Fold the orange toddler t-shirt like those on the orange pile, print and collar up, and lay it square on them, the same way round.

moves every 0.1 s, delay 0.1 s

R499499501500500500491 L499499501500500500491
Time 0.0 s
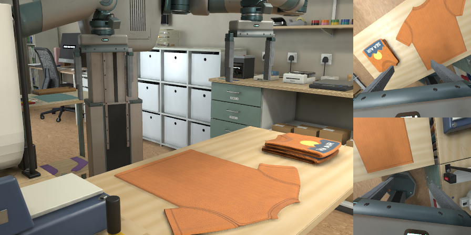C513 R449543494500600500409500459128e373498464 L555533512500600500409500459128e605468580

R497505504500499500500e497499500 L499501502500499500500
R495513508500497500491e493497500 L499504504500498500486
R492522512500496500500e490491499 L499507506500496500500
R490527516500495500491e490493500 L499510507500495500491
R490530520500494500500e492502502 L500512508500493500500
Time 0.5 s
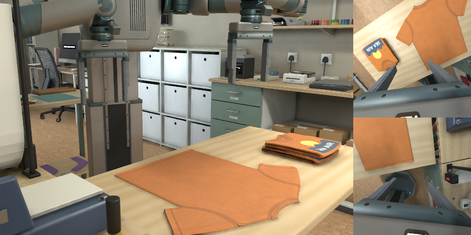C513 R448547496500600500410500457109e372497464 L555534513500600500409500457109e606468581

R490532524500493500491 L500514509500493500491
R493533527500492500500 L500515510500492500500
R495533530500492499491 L499516511500492500491
R499531534500491499500 L500517512500491500500
R502530537500491500491 L500517512500491500491
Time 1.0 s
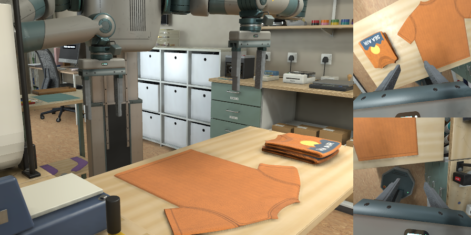C513 R445562506500600500415500447082e371502466 L555541517500600500415500447082e606471584

R506527539500490500500 L500517512500491500500
R510525540500490500500 L500518512500491500500
R510518533 L499515510500492500500
R507510521500496500500
hold
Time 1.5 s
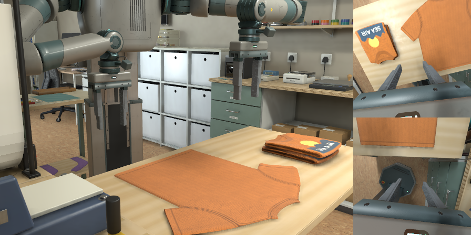C513 R448572521500600500422500437073e381515470 L556548521500600500422500437073e607475588

hold
hold
hold
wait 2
R498499501 L499498501
L498498501
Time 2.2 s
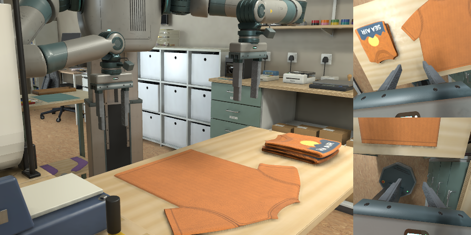C513 R449573522500600500423500436073e383516471 L556549521500600500423500436073e607476588

hold
hold
hold
R507505514500496499491e516503500 L500506505499497499491
R516510528500493499481e537503500 L500512508499494499482
R525512539500491499500e555508503 L500518511499491499500
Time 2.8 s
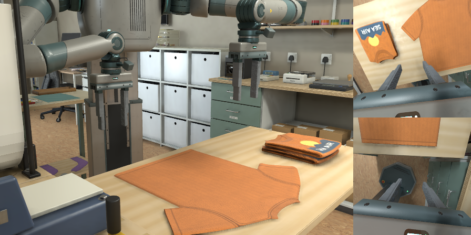C513 R449573523500600500423500436064e383517471 L555549521500600500423500436065e607476589

R530510541500491500491e563507505 L500518512500491500490
R534508541500491500500e565508510 L500519512500491500500
R499500499500500500500 L500498499500501500500
hold
hold
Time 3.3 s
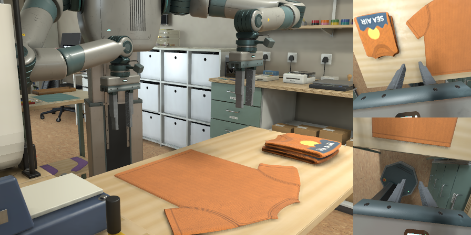C513 R454576532500600500428500431045e396518472 L556556526500600500431500428045e607479592

hold
R499499500 L498499500
B500500499
B501503494
B502508483
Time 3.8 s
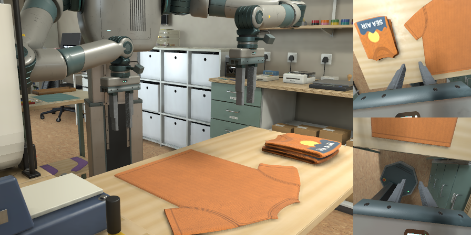C513 R454576531500600500428500431045e396519472 L556553524501600500428500431045e607478591

B504515469
B506522456
B509528445
B510532436
B512535429
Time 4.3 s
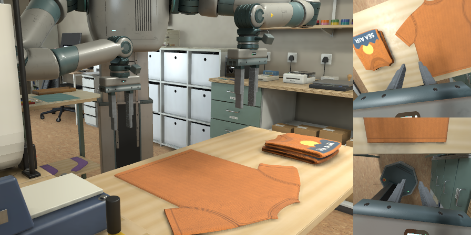C513 R454576531500600500418500442045e389518479 L553553509501600499418500442045e613478571

B512537425
B513538423
B512537424
B512535429
B510531436
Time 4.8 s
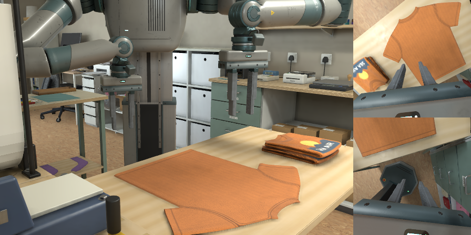C513 R455576531500600500406500467045e377518499 L544553483500600500406500466045e619478527

B509527445
B507522456
B504515469
B502508483
hold
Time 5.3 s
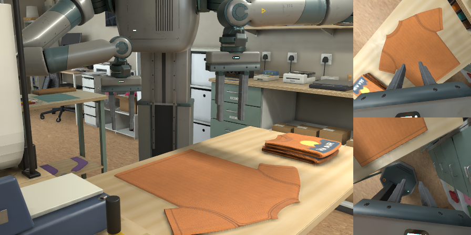C513 R455576530500600500402500483045e373519513 L535553468500600500402500482045e615478496

hold
hold
hold
hold
R502500492500498500500 L494503491500498500500
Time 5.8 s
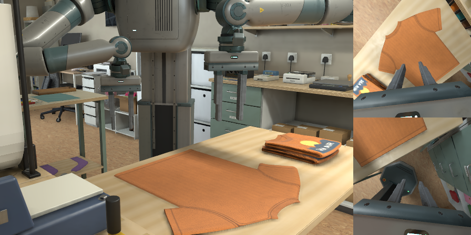C513 R454576531500600500401500483045e373519514 L534553468500600499401500483045e615478495

R503501483500496500500 L488506480500496500500
R505502474500495500500 L482510470500495500500
R506503469500493500500 L479513464500494500500
R506503465500492500500 L477515460500493500500
R507504463500492499500 L477516458499491500500
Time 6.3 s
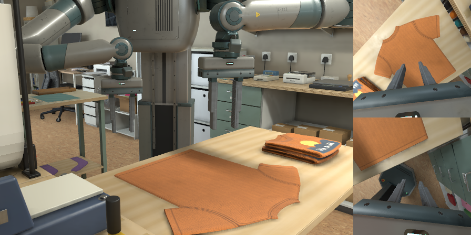C513 R456577522499600500403499477045e373515511 L529557458500600500403500477045e609480490

R507504462500491499500 L476517457499491500500
R508505462499491499500 L476519457499490500500e464510478
R508506462499490500500 L475521457499490500500
R507508462499490500500 L476522458499489500500
R507509464500489500500 L477523460499489500500
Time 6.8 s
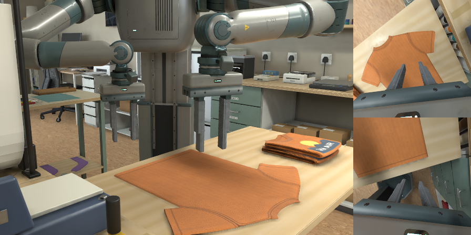C513 R460579506500600500407500464045e375510507 L519565440500600500407500464045e595485481

R506509466500489500500 L478524461499489500500
R506510468499489500500 L480524464499489500500
R505511470499489499500 L482524467499489500500
R505512473499489499500 L484525471499489500500
R504512476500489500500 L485525474498489500500
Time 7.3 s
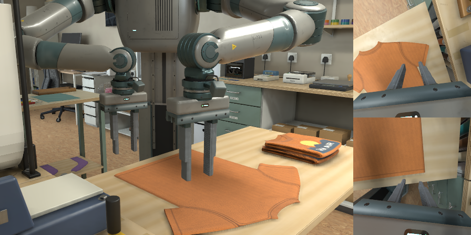C513 R462584492500600500414500449045e379507503 L511576424500600501414501449045e579491474

R503512480500489500500 L487524477498490500500
R503512482499490500500 L489524481499490500500e470512495
R503512485499490500500 L491523485499491500500e473511496
R502512487499491500500 L493522488499491500500
R501512490500492500500 L494520490499491500500
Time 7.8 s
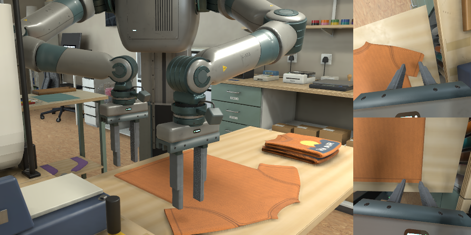C513 R464590483500600500422500437045e382506501 L506586415500600501422501437045e566496472

R501511493500492500500 L495519493499492500500
R500510495500493500500 L497517495499493500500
R500509496499494500500 L497515497500494500500
hold
L499504500
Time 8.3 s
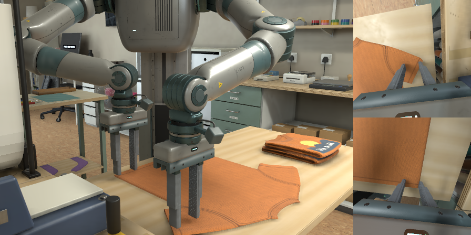C513 R464594480499600500429500429045e384507501 L504594412500600500429500429045e560501472

hold
L500499501499500500500
hold
hold
hold
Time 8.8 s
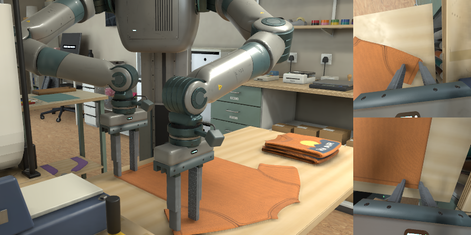C513 R464595480500600500430499429045e384507501 L504595412500600500430500429045e559502472

R500500501 L500500502
R500502501 L500502502
R500504502 L500504502
R500505502 L500505502
R500505502 L500505502
R500504501 L499504502500500500497
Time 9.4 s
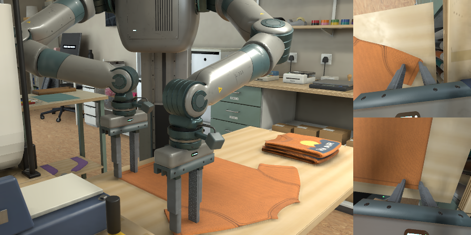C513 R464596480500600500430500429045e385508501 L504596412500600500430500429045e559502473

R500503501500500500497 L500503502500500500508
R500503501
hold
hold
R499502501500500500500 L500502502
hold
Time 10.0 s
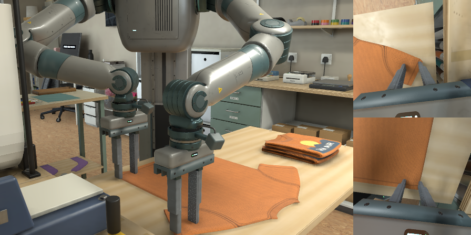C513 R464597480500600500430500429042e385508501 L504597412500600500430500429043e558503473

hold
hold
R500501501500500500494 L500502502500500500494
R501501502 L501502503
R502502503499500500494 L502502504500500500494
R502502504 L503502505
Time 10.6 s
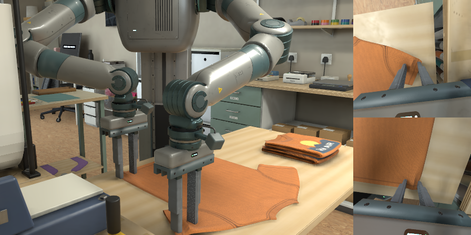C513 R464597480500600501430501429037e385508501 L504597412500600500430500429038e559503473

R503502504499500500494 L504502506501500500495
R503502505 L504502506
R503502505500500500495 L504502505501500500494
R503502505 L504502505
R502502505500500501495 L504502505500500499495
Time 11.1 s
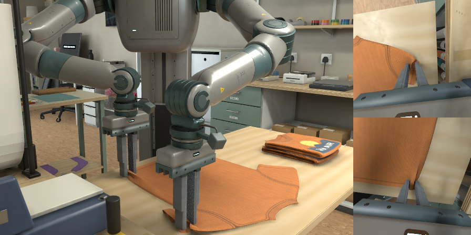C513 R465597481500600500430500429020e385509501 L505596413499600500430500429021e561503473

R502502505 L505502505
R502502505500500500495 L505503505500500499494
R503502505 L505503505
R503502505500500500497 L504502505500500500497
R503502505 L504502506
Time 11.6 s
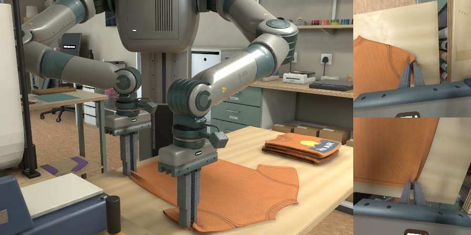C513 R467597482500600500430500429010e386509501 L506597414500600500430500429010e562503474

L504503505501500500495
R502502504
L503502503
hold
hold
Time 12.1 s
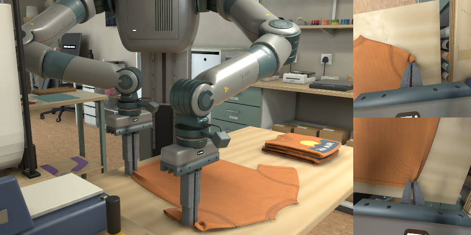C513 R467597483500600499430499429006e387509501 L507596415499600500430500429003e564503474

hold
hold
hold
L502503502
hold
L502502502
hold
R500503503
hold
hold
R500502503
hold
L502503502
hold
L502502502
hold
R500503502
hold
R500502502
hold
L502503502
hold
L502502502
hold
hold
hold
hold
L502503502
hold
R500503502 L502502502
hold
R500502502
hold
L502503502
hold
L502502502
hold
hold
hold
L502503502
hold
R500503502 L502502502
hold
R500502502
L501503502
hold
hold
L502502502
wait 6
R500503502501500500497
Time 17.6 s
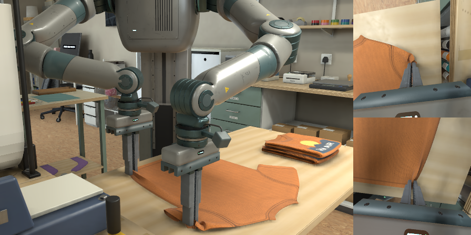C513 R467597483500600500430500429006e387509501 L507596415499600500430500429003e564503474

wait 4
R500503502500500500497
hold
hold
R500499502498500501500 L502495502499499500500
R500496502497499502500 L502488502497499501500
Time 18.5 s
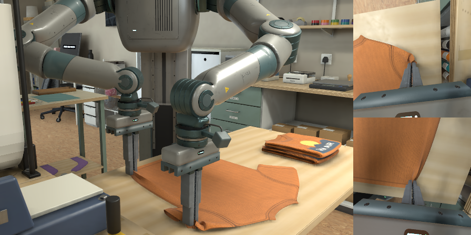C513 R467597483500600500430500429003e387509501 L507596415499600500430500429003e564503474

R501494503495499504500 L503481503496499502500
R501492503495500505500 L503476504496500503500
R501492503494500505500 L505475506496500504500
R501492502494500505500 L506475508496500505500
R501492502494500506500 L507475509495500505500
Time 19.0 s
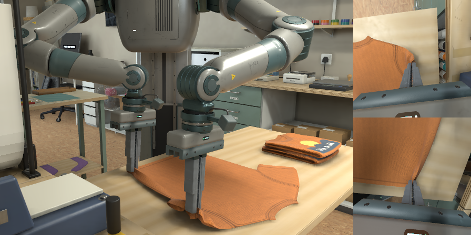C513 R468594484494600493430491429003e390508499 L509589416496600495430493429003e572501475

R502492503494500506500 L509475511495500505500
R503492504493500507500 L512475514495500505500
R503493505493500507500 L514476517495500505500e535489513
R503493506493500508500 L516478519495500506500
R503493506493500508500 L518479521495500506500
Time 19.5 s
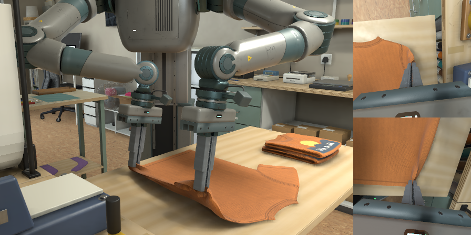C513 R469592485485598484432478430003e396507497 L514579421489599487431483430003e587497480

R504494506492500508500 L520482522495500506500
R504495506492500507500 L521485524494500506500
R505496507492500507500 L523489525494500506500
R505496507492500507500 L523492526494500506500
R505497508492500508500 L524495527494500506500
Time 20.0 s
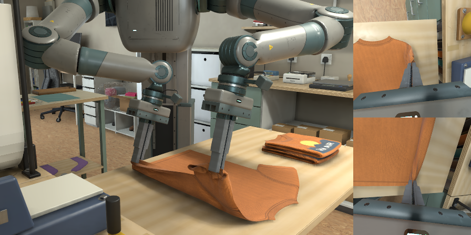C513 R471590487475593474435464433003e405507495 L523573430480596479433471431003e604494490

R505498507492500508500e530498496 L524499527494500506500
R505500507492500508500e532495495 L524503526494500506500
R505500506492500508500e533493495 L522506526494500506500
R505501506492500507500e532494496 L521510525494500506500
R504501506493500507500e532495498 L520512523494500506500
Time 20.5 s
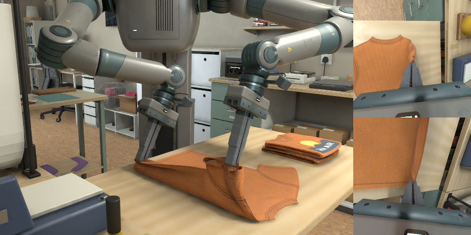C513 R474589489465586464440450438003e418507493 L533574441472592471436460434003e619492504

R503502506493500507500e531496499 L518515521495500506500
R503503505493500507500e531497500 L516517519495500505500
R503504504493500507500 L514519517495500505500
R502503504493500506500 L512520515494500505500
R502504504494500506500 L510520512494500505500
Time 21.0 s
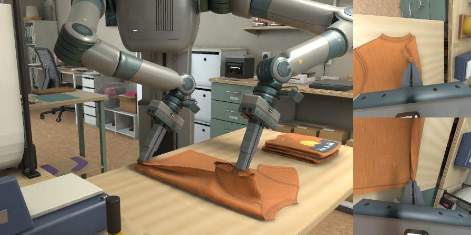C513 R475591491457578455446438444003e430505493 L540581448465587464440450438003e628492517

R501504504494500506500 L507520510495500505500
R501504503494500506500 L506520508495500504500
R500503502494500505500 L504520506496500504500
R500503502494500504500 L502519504496500504500
R500503501495500504500 L501516503496500504500
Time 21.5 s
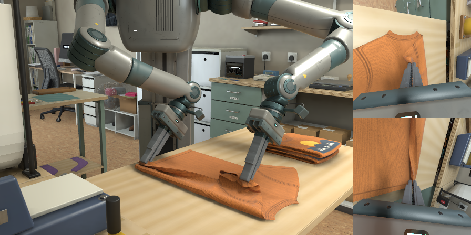C513 R476593492450570449451429449003e439509495 L544590452460581458443442441003e631495524

L500511502
hold
hold
hold
hold
hold
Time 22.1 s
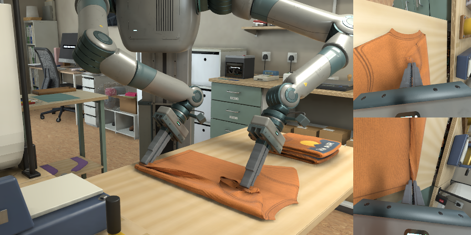C513 R476593492448567447453426452003e442510497 L544593452457579456445439443003e631497525

R499499501 L498499499
R498499501 L496499497
R498500500 L494500495
R497499500500500500513 L493499495500500500513e495501491
R497497499 L493498495
R496495498500500500516 L493495496500500500516
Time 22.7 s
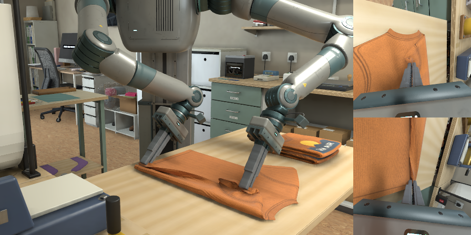C513 R476593492448567447453426452013e442510497 L542594450457579456445439443014e630498524

R496495497 L493495496
R496497497 L495497497
R497495499 L497495499
R500493502 L500492502
R504490507 L503489506
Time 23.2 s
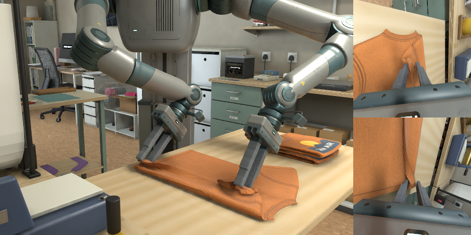C513 R475592491448567447454426452029e440508495 L541592448457579456445439443030e629498522

R508488511500500500504 L506486509500500500503
R512486514 L510484513500500499500
R514486516501500499504e514494501 L513483516501500499500
R517486519504500496500 L517483519503500496500
R518488521507500493500 L518485521505500495500
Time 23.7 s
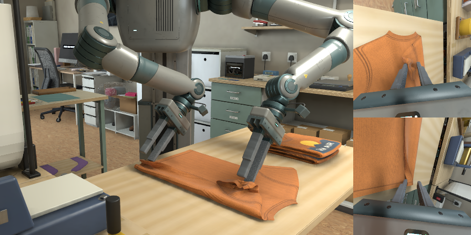C513 R478587494449567447453426451034e444507496 L544587452458579456445439443033e633493525

R514491516 L513489516505500495500
R507495509504501496500 L507494510503500497503
hold
hold
hold
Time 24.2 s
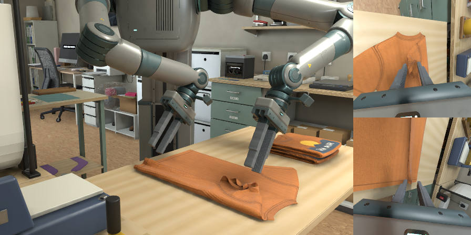C513 R484584500453574452448433447034e444505495 L549583457462584460442445440036e636488528

hold
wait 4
R498500502 L498499500
hold
hold
hold
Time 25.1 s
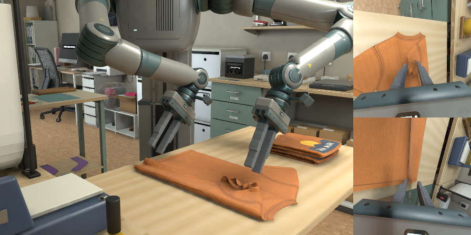C513 R483584500453574452448433447034e444505495 L549583457462584460442445440036e635488528

hold
R509496509504499496500 L509495511503501497500
R518494518507499492503 L519492521506501494503
R525493526511499489500e501493497 L527491530509501491500
R527494530512500488500e503489496 L530493534510500491504
R528496530513500487500e502492497 L531496535511500490500
